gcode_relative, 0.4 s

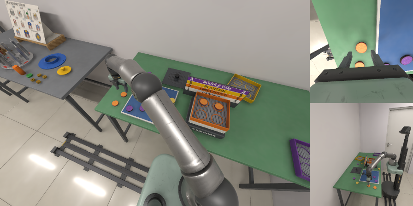R 425 578 62, 0 0 -100, 0 -100 0, 58. Base. Camera -1 175 687, 53 20 -83, 36 -93 0

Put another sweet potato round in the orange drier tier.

G91 G1 X-0.2 Y-0.3 Z-35.1
